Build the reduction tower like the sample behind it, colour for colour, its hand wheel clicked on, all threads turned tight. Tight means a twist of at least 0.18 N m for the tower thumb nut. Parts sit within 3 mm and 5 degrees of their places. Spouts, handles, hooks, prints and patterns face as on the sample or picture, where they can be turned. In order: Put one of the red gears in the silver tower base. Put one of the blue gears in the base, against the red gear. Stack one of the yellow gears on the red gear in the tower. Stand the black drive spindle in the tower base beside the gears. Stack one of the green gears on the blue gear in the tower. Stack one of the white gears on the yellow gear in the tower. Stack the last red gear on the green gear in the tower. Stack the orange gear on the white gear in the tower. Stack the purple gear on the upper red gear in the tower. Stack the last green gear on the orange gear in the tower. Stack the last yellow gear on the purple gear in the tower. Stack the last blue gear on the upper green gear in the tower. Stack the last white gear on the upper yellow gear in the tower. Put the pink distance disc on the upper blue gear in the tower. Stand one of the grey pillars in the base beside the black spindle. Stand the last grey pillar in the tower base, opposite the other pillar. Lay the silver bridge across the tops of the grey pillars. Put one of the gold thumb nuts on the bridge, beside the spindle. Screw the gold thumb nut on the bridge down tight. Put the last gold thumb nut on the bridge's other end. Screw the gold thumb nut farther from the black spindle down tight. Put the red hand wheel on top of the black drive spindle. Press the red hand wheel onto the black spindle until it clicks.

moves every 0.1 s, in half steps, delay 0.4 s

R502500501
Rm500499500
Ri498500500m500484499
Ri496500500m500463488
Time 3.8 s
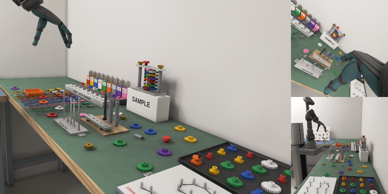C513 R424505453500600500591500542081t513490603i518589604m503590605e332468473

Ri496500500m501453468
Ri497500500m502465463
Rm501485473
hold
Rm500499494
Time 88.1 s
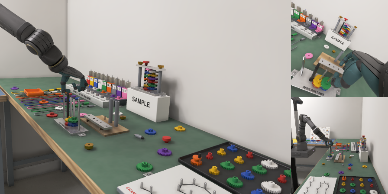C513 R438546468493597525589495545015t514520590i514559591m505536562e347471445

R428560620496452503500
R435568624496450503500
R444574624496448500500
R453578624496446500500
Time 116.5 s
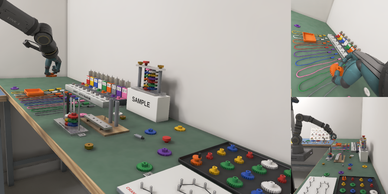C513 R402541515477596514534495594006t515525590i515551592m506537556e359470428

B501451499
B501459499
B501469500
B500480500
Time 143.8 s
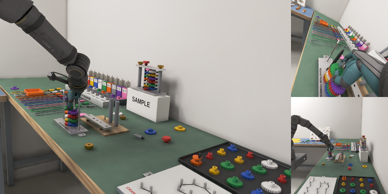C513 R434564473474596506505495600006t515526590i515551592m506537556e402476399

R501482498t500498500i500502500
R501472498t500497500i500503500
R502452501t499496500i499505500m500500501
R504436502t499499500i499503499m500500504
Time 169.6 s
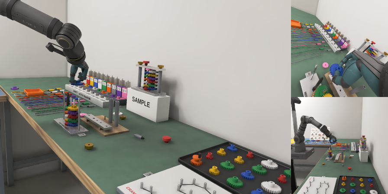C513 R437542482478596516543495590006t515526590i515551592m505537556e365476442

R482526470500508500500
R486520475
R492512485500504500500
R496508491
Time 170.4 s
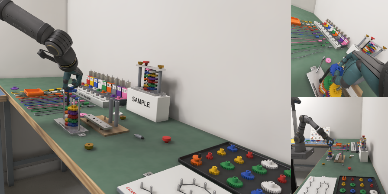C513 R433547475479596518548494588006t515526590i515551592m505537556e361474440

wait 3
R503500499
R505502496500502500500
R505502494
R508502493498502499500
R507504495498502499500
R505508496
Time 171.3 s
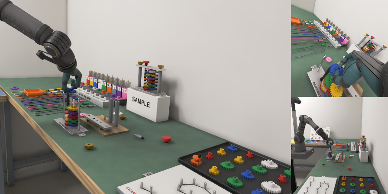C513 R433548474479596518548495587006t515526590i515551592m505537556e361474439

R501510498
R500512500
R502512501
R502512501
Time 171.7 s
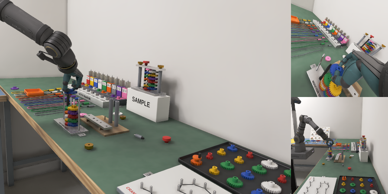C513 R434548473480596517549495587006t515526590i515551592m505537556e362474439

R500512500
R500512500
R500512500
R500512500
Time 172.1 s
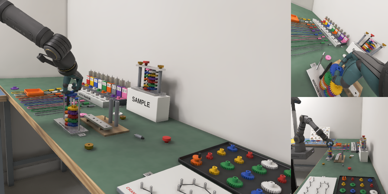C513 R434551473480596517550495587006t515526590i515551592m505537556e362474440

R500510500
R502506501
hold
hold
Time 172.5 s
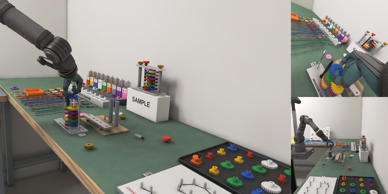C513 R434553473480596517550495587006t515526590i515551592m505537556e363475440

hold
R502506501
R500512500
R500520500
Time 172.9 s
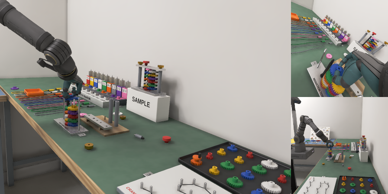C513 R434554473480596517550495587006t515525590i515551592m505537556e364475440

R500524500
R502524501
R502520501
R500512500
hold
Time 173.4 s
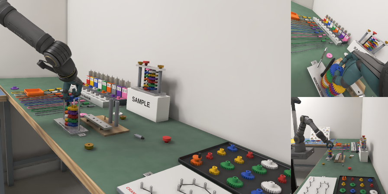C513 R434556473480596517550495587006t515526590i515551592m505537556e365475440

hold
hold
Ri500498499m500500501
R502498501t500501500i500499500
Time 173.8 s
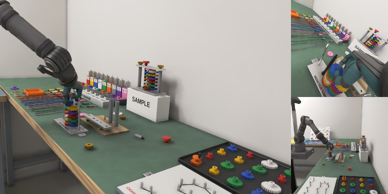C513 R434560473480596517550495587006t515525590i515551592m505537556e366476441

R502496501t500499500i500501500m500500499
R502492501t500498500i500501500m500500499
R500482500t500498500i500502500
R500468500t500500499i500500499
R503448504t500497500i500503500m500500501
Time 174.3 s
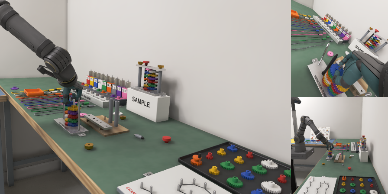C513 R434560473480596517550495587006t515525590i515551592m505537557e366476441

R510436507500502500500t499496500i499506499m500500503
R524452519500510500500m500500505
R539484534502518501500
R561518557502530501500m500500503
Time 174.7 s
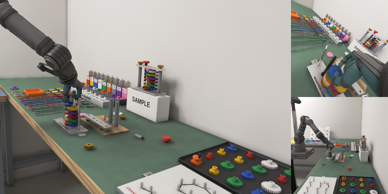C513 R434557473480596517550495587009t514523590i515553592m505537556e365476440

R580538576500540500500
R593550594500548500500m500500501
R596558605500552500500
R595562608501552498500m500500501
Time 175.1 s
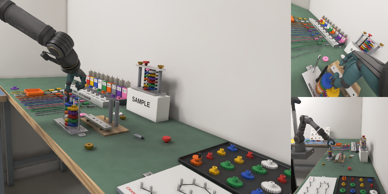C513 R438549476481596518554495584016t514520590i514558591m505537560e363475441

R589566610501550498500
R580566610499548497500
R570564604499542497500e525596590
R551552588502534496500e515588575
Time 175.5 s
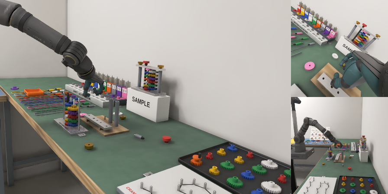C513 R453557492485596523575496567016t514519590i514559591m505537562e372482449

R535538566502524496500
R520524540501516498500
R511514522
R505508512501504498500
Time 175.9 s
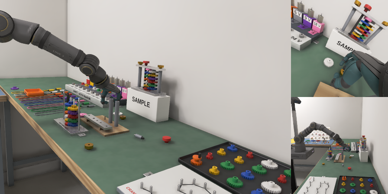C513 R468568511492596525591496542016t514519590i514559591m505537562e379497464

R504504505501502498500
hold
hold
R500498500
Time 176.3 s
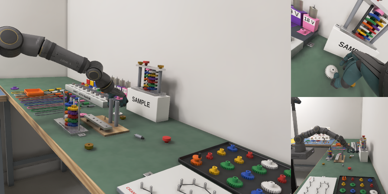C513 R473574520496596526595496531016t514519590i514559591m505537562e381508471

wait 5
R499498497
hold
hold
hold
R502504501500494500500
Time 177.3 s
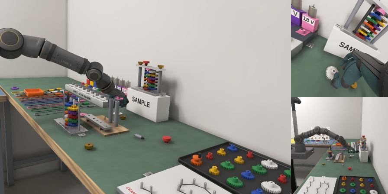C513 R474574521497596527595495530016t514519590i514559591m505537562e381508472

R501506503500484500500
R503512506500470500500
R504516509500460500500
R505522507500462500500
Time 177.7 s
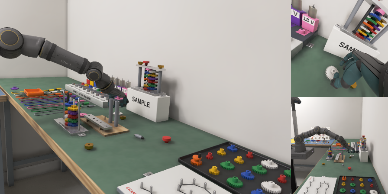C513 R473574521497596527595495531016t514519590i514559591m505537562e381508471

R503524504502472501500t501502500i500498500
R501524503t501505500i501495500
R500522500
Ri500495500
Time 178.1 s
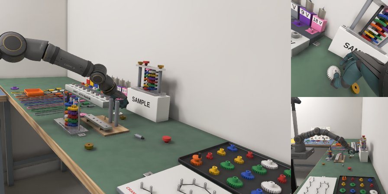C513 R474577522492596525588495548016t514519590i514559591m505537562e385511468

R500506500500500500500t500502500i500495500
R500502500i500495500
Rt500502501i500501500
Rt500499500i500499499
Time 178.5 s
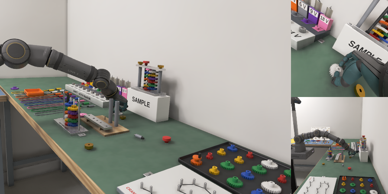C513 R474581523489596525583495555010t514524590i515554591m505537562e389517466

Rt500502499i501496498m500500497
Ri501495498
Rt500503499i501495498
Rm500500497
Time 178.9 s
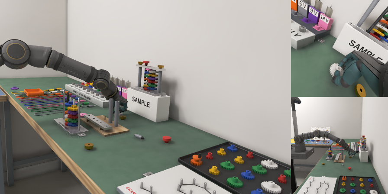C513 R474581523489596525583495556007t515525590i515552592m505537562e389517466

hold
R500492500m500500497
R500480500i501495498m500500497
R498458499
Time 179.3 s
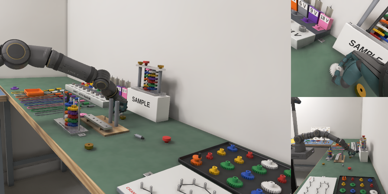C513 R474581523489596525583495555006t515525589i515551591m505537560e389517466

R497442494500498500500t500501500i500497499m500500498
R487436477500496500500m500501500
R477440458500494500500m500500501
R460446434500492500500m500500502
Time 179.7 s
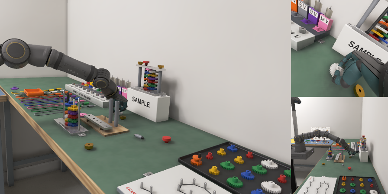C513 R474579523489596525583495556006t515525590i515551591m505537556e389516466

R446450413500490500500
R432450397500486500500e449396446
R426448387500484500500t500502499e443404441
R423446380499484502500t500503499i501496499m500500499
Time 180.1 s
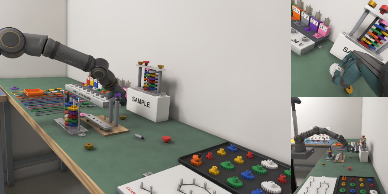C513 R471569518489596525582495558006t515525590i515551592m505537555e386507464

R424448377499484502500i501496498m500500498
R426448382499484502500t500504498i501495498
R430452389499484502500m500500498
R438458402499486502500
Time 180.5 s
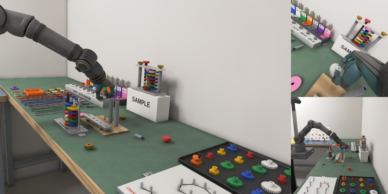C513 R459560500488596524577494564006t515525590i515551592m505537556e377489455

R450468415499490502500m500501498
R464488436499492502500
R475504457499494502500
R486514475499494502500t500503499i500496498
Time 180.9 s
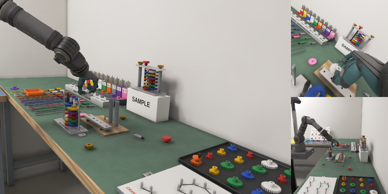C513 R446551479486596523570494571006t515525590i515551592m505537554e366477444

R495514488t500501500i500498499m500499501
R500512496m500499503
Rt500501499
Rm500500503
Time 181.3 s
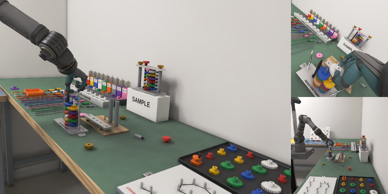C513 R439549468484596522567494574007t515525590i515551592m505538553e360473438

R500500500
hold
hold
hold
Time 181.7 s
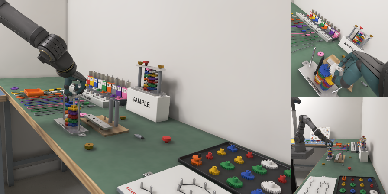C513 R439550467484596522566494575006t515525590i515551592m505537555e361474438

R502500501
R502504501500502500500
R503506499
R503508499500504500500
R503508499
R500510500
R500512500
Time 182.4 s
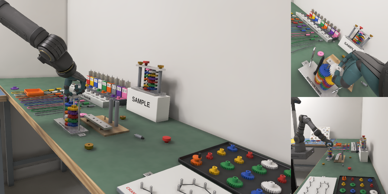C513 R439551467484596522566495574006t515525590i515551592m505537557e361474438

R500514500
R500514500
R500514500
R500512500
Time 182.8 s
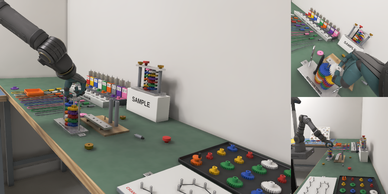C513 R439553467484596522568494573006t515525590i515551592m505537557e361474438

R502512501
R502512501
R502514501
R500512500
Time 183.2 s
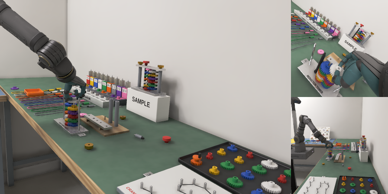C513 R439555467484596522568494573006t515525590i515551592m505537557e362474438

hold
hold
hold
R502498501t500501500
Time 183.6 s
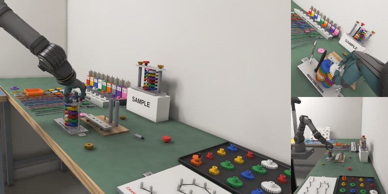C513 R439557467484596522568494574006t515525590i515551592m505537557e363475439

Rt500501500i500499500
R500496500t500499500i500501500
R500492500t500499500i500502500
R500482500t500498500i500502500
R502468501500502500500t500500499i500500499
R503448504500504500500t499497500i499504500m500500501
R501436512500508500500t499491500i499509499m500499503
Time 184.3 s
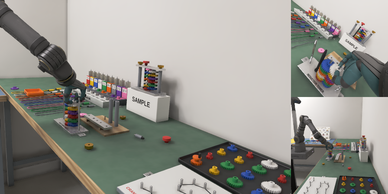C513 R439558467484596522568494574007t515525590i515552592m505537557e364475439

R499444529497516501500t498488501i498513500m500499504
R500460547496524500500t499492501m500500504
R500478561496530500500t499496500
R499488567496532498500
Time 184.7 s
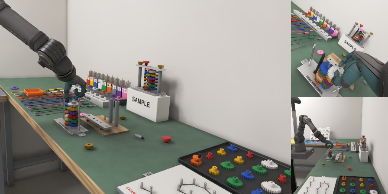C513 R439553467484596522568494573010t515523590i515553592m505537557e361474438

R497494571496534498500m500500501
R497496571496534498500
R497504571496534500500
R495516570496532500500
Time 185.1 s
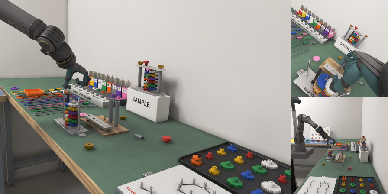C513 R439544475487597522577496563026t513513591i513566592m505537561e355471438

R493524569496532500500
R492526566497530501500
R493532557498528499500
R492538545498528499500
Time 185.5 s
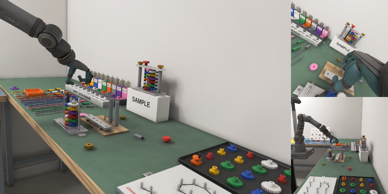C513 R438544487492597521589497546027t513512590i513566592m505537562e351471440

R492544537498526499500
R495546531497526501500
R497552523496528500500
R498558517495532502500
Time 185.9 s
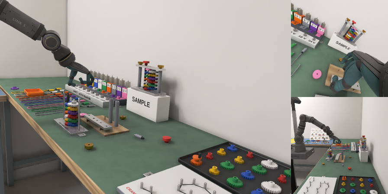C513 R437549499496598520596498529027t513512590i513566592m505537562e351472447

R498560512495534502500
R500562509496534503500
R499562506497534501500
R500558504497534501500
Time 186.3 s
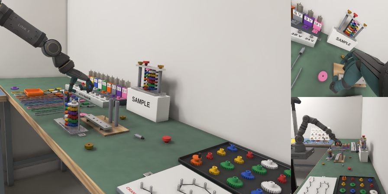C513 R436557505499598518599499513027t513512590i513566592m505537562e350475457

R499544502496526500500
R500528500497516501500
R501514498
R501508498500504500500
